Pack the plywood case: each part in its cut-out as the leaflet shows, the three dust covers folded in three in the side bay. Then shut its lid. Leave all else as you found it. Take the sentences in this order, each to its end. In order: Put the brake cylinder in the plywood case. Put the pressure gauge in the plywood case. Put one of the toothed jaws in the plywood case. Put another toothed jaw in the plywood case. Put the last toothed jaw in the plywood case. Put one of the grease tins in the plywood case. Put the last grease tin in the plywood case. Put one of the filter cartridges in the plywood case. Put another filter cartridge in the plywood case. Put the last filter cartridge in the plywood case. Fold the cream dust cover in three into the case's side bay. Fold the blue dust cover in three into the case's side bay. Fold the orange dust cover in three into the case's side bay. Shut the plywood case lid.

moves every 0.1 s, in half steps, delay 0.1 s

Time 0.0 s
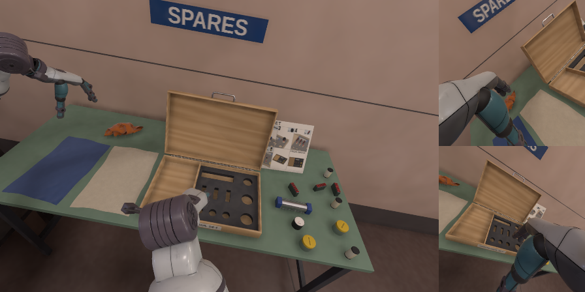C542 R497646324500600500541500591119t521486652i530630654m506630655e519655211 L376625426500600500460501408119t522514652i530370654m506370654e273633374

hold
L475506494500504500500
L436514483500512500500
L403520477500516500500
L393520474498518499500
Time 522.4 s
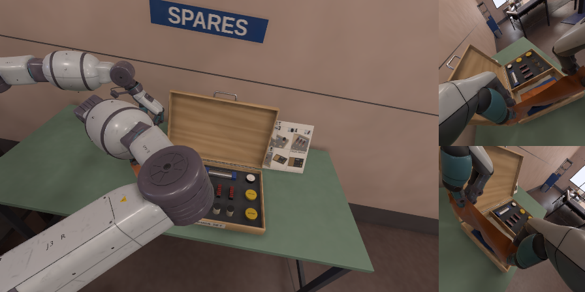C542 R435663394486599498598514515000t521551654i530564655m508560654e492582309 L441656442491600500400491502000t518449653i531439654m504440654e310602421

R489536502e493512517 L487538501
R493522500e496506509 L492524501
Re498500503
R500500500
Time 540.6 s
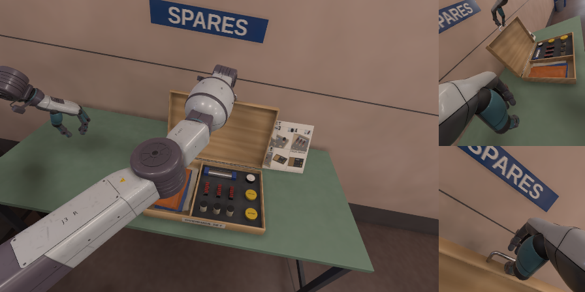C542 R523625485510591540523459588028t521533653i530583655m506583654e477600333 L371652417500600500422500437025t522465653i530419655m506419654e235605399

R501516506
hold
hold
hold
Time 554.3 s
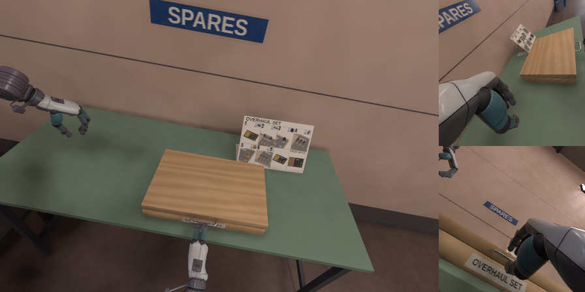C542 R508712347510537592504407537024t521535653i530580655m506581655e505643203 L371651417500600500422500437025t522465653i530419655m506419654e235605399

hold
hold
R498490489498500499500t500498500i500502500m500502500 Lt500502500i500498500m500498500
R495482476496500499500t500494500i500506500m500506500 Lt500506500i500494500m500494500
R494474471494500501500t500491500i500509500m500509500 Lt500509500i500491500m500491500
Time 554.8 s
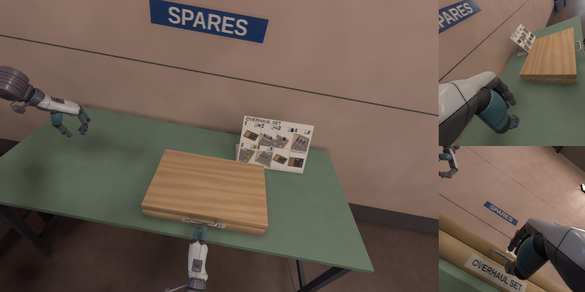C542 R508712346510538592504407537025t521535653i530581655m506581655e505642203 L371652417500600500422500437026t522465653i530419655m506419654e235605399

R494472471494500501500t500489500i500511500m500510500 Lt500511500i500490500m500490500
R493468473493500500500t500489500i500511500m500511500 Lt500511500i500489500m500489500
R492466474492500501500t500489500i499511500m500511500 Lt500511500i500489500m500489500
R489460475489498502500t500489500i499511500m500511500 Lt500511500i500489500m500489500
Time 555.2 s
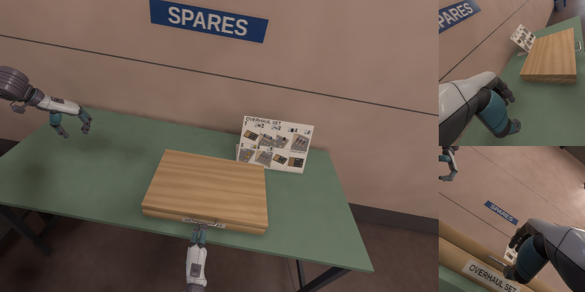C542 R506705339511543590504410542052t521522653i530595655m506595655e503632194 L371652417500600500422500437053t521478653i530405655m506405654e235605399

R489458475489498502500t500489500i500511500m500511500 Lt500512500i500489500m500489500
R488454476489500502500t500489500i500511500m500511500 Lt500512500i500489500m500489500
R488452476486500502500t501488500i500511500m500511500 Lt500512500i500489500m500489500
R486448478484500501500t501488500i500511500m500511500 Lt500511500i500489500m500489500
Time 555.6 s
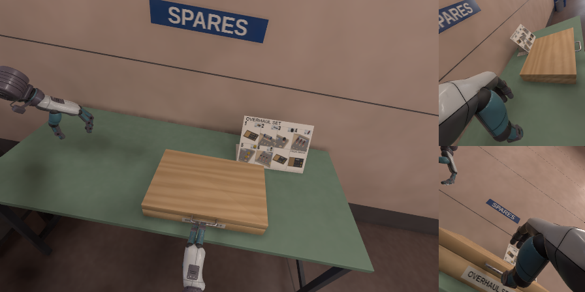C542 R504696334510550586506414550080t521508653i530609655m506609655e499620186 L371652417500600500422500437081t521493653i530391655m506391654e235605399

R488450479486498502500t500488500i500510500m500511500 Lt500511500i500489499m500489500
R492468487492498501500t500489500i500510500m500511500 Lt500511500i500489500m500489500
R498488496t500490500i500509500m500511500 Lt500511499i500491499m500489500
Rt500492499i500508499m500509500 Lt500508499i500493499m500491500
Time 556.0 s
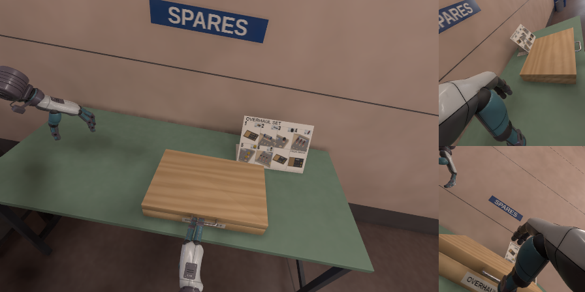C542 R502688330509558581506418557109t521493653i530623655m506623655e496612181 L371651417500600500422500437111t521507653i530375655m505377655e235605399

Rt500495499
R500500500
hold
Ri500501500
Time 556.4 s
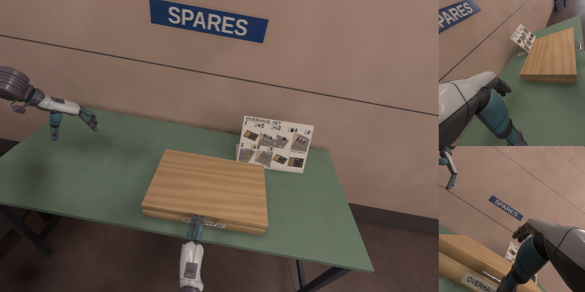C542 R502688330509557581506418557119t521487652i530629654m506630655e496612182 L371652417500600500422500437119t521513652i530371654m505370655e235605399

hold
hold
hold
hold
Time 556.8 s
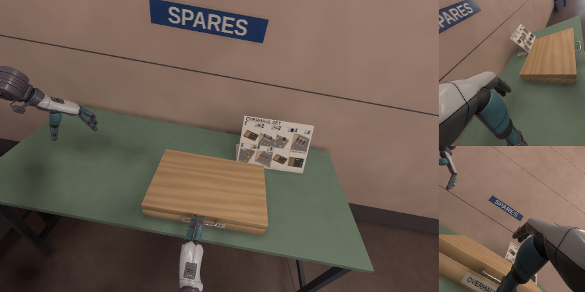C542 R502688330509557581506418557119t521487652i530628654m506630655e496612182 L371652417500600500422500437119t521513652i530371654m505370655e235605399

hold
L499500502
hold
hold
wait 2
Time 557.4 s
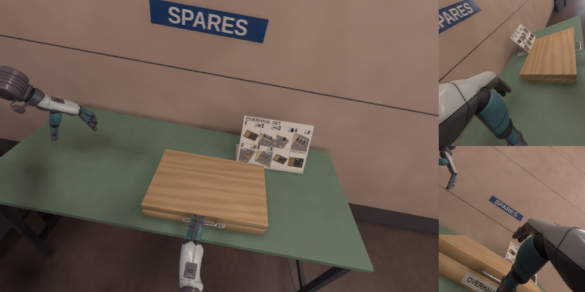C542 R502688330509557581506418557119t521487652i530628654m506630655e496612182 L371652417500600500422500437119t521513652i530371654m505370655e235605398

hold
hold
hold
hold
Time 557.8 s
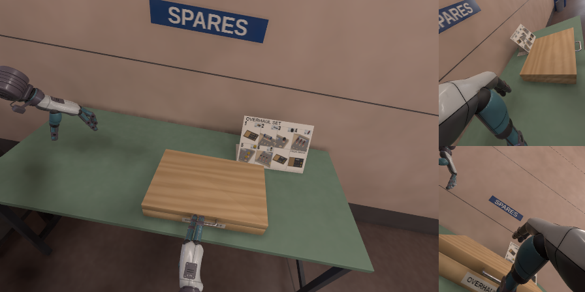C542 R502688330509557581506418557119t521487652i530628654m506630655e496612182 L371652417500600500422500437119t521513652i530371654m505370655e235605398

hold
hold
hold
hold
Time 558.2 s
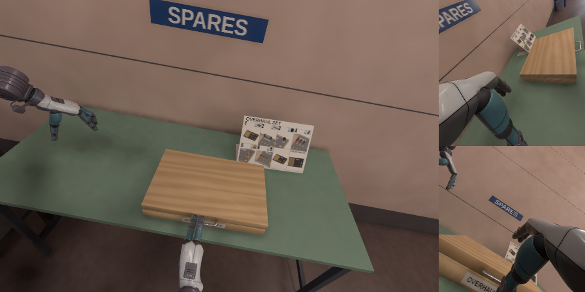C542 R502688330509557581506418557119t521487652i530628654m506630655e496612182 L371652417500600500422500437119t521513652i530371654m505370655e235605398

done
